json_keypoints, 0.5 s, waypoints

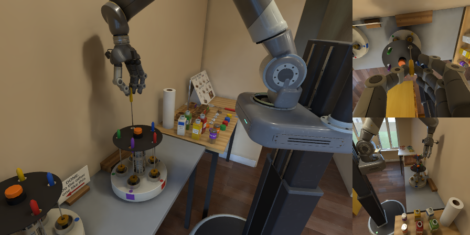R 593 -103 429, -13 4 -99, -52 -85 4, 8, tips 0 -16 176, 30 24 178, 0 16 178, -30 24 178. Base. Camera 369 643 677, 3 -90 -44, -100 -6 5
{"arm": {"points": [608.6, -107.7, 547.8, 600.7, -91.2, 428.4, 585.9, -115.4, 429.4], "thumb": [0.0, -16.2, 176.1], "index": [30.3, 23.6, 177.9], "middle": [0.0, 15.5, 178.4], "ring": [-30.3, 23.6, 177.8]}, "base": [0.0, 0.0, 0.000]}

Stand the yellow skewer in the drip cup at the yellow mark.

{"arm": {"points": [606.3, -107.3, 449.1, 596.8, -94.4, 329.7, 586.3, -111.5, 330.4], "thumb": [0.0, -11.5, 174.2], "index": [30.3, 23.9, 178.6], "middle": [0.0, 7.9, 175.6], "ring": [-30.3, 23.9, 177.9]}}
